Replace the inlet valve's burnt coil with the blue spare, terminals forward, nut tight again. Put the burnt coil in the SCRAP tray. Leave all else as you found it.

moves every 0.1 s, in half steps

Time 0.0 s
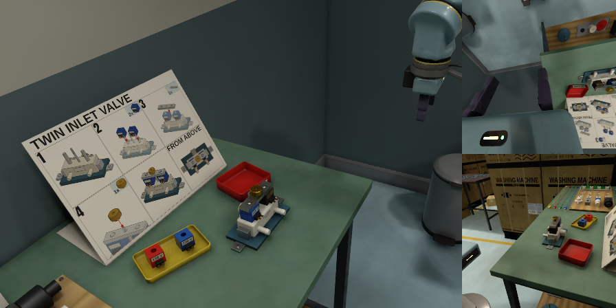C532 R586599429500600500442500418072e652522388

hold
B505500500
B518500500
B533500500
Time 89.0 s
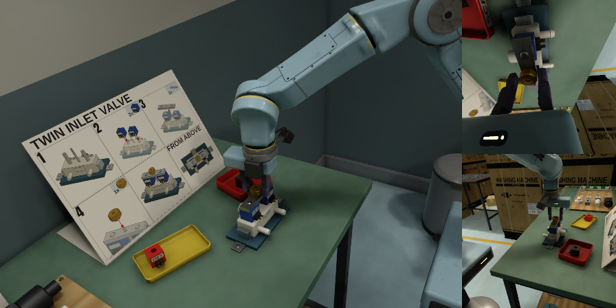C532 R501625413500600500592500461034e575540412

R502500516500394500500
R499500515500396500500
R497500513498396500500e500506527
R495500513498396500500
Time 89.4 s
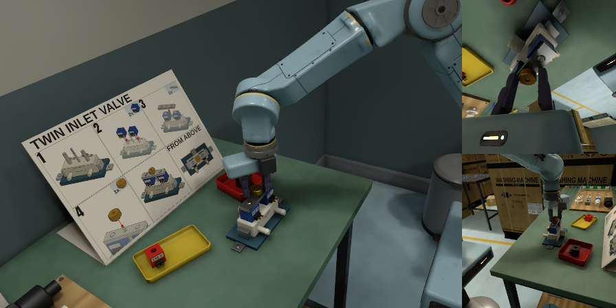C532 R501625416500600500592500539034e575541419

R490500512500400502500
R488500511500404502500
R491500504500424500500
R493500497500456500481
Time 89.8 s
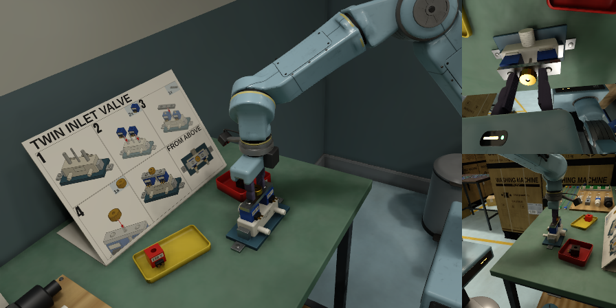C532 R499626418500600500547500588034e574543425

R495500495500482500500
hold
R500500500500500500500
hold
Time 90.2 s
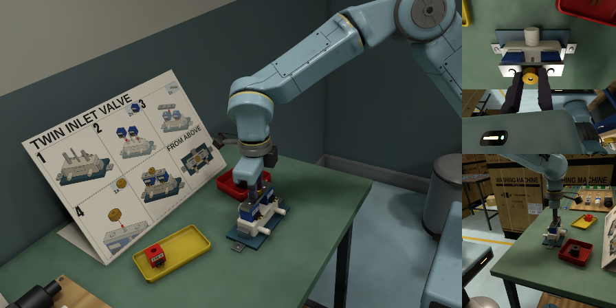C532 R499625418500600500540500592025e573544425

hold
hold
hold
R502500500500524500500
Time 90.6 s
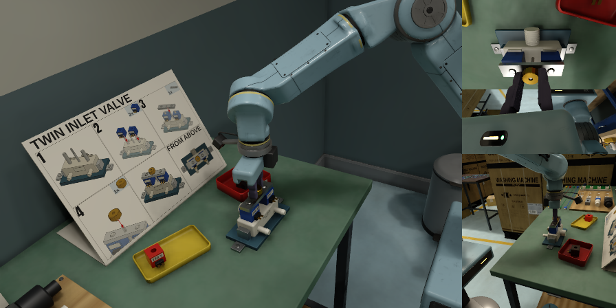C532 R499625417500600500541500591024e573544425

R504500499500552500500
R507500496500580498500
R507500494500598498500
R507500492500606500500
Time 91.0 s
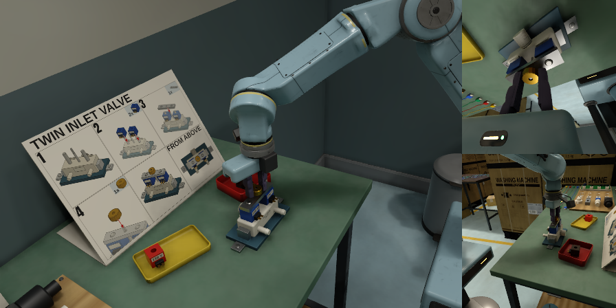C532 R500625416500600500587500550024e574542421

R504500491500608500500
R502500491500610500500
R500502490502608498500
R498502490502608498500
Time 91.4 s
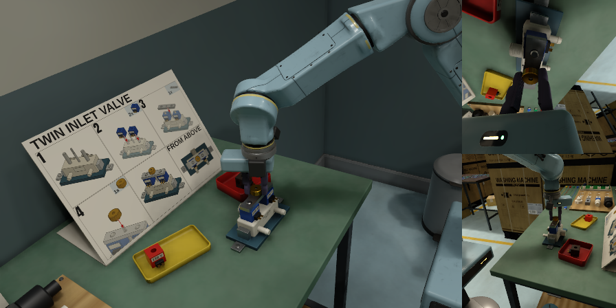C532 R500625414500600499596500471024e574541414

R496502493502608498500
R494502493500608498500
R493502495500608498500
R491502496500610498500
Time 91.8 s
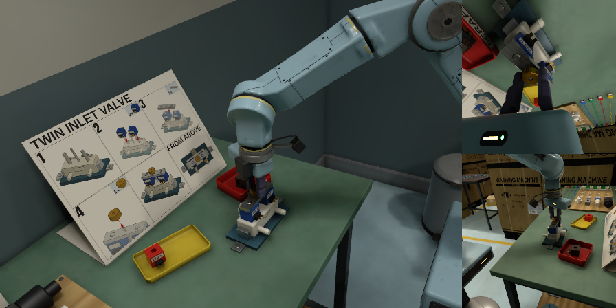C532 R499625412500600499545500411024e573541408

R489502498502610498500e488508464
R490502500500612498500e485508462
R488502503500612498500
R489502507500612498500
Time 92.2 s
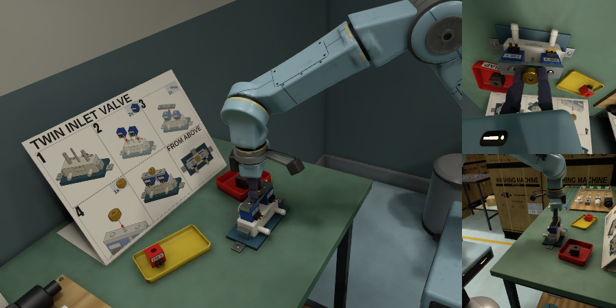C532 R496625412500600500464500407024e570542400

R490502508500614498500
R490502510500618500500
R492502512500618500500
R495502515500618500500
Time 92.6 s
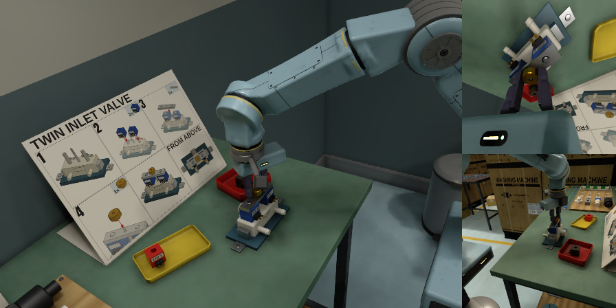C532 R494625413500600500405500469024e568544394

R497502515500618498500
R500502516500620498500
R503502516502620500500
R505502515502618500500
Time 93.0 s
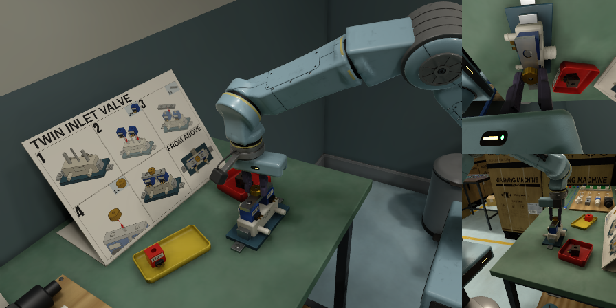C532 R495625416500600500416500554024e566547388

R507502513500618500500
R509502512500620500500e492520455
R510502510502618500500
R512502508502618500500
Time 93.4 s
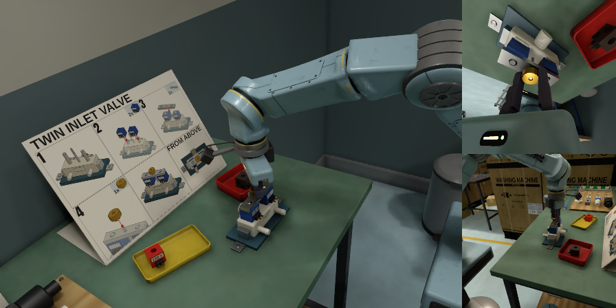C532 R497626417500600499489501599024e564551379

R512502506502618500500
R511502504502618500500
R509502502502600500500
R507500503502574500510
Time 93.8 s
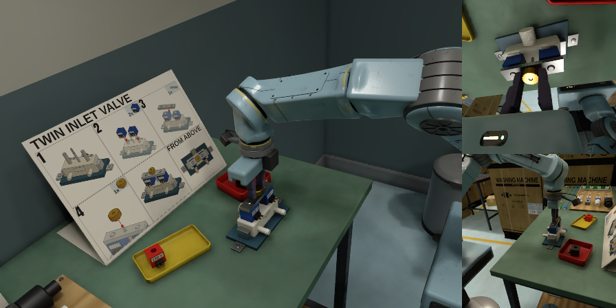C532 R499626416500600499563501578024e563556369

R503500505502542500500
R501502504502516500500
hold
hold
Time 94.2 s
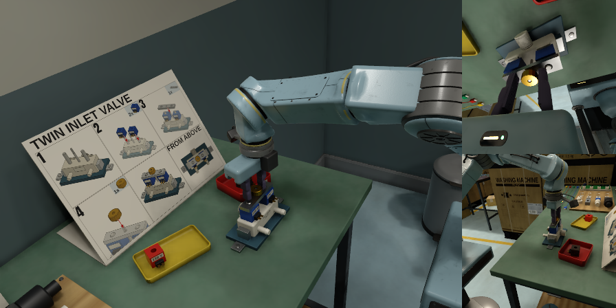C532 R499626417500600500572500569034e562558367

R503500503500494500500
R503500505500484500500
R500500508500456500500
R493500508498424500500
